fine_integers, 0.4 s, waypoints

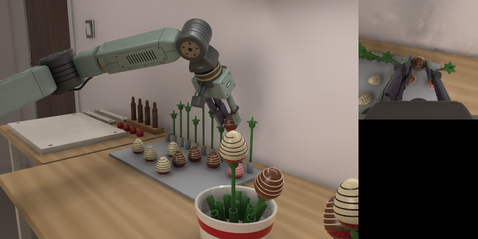R 883 -176 146, 58 11 -81, 18 -98 0, 32. Base. Camera 241 -784 358, 60 76 -24, 78 -62 -1
88317,-17594,14646,-29242,-2732,-9515,3180,0,0,0

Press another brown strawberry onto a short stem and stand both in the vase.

88217,-17642,12961,-29247,-2739,-9509,2746,24,-4,-1
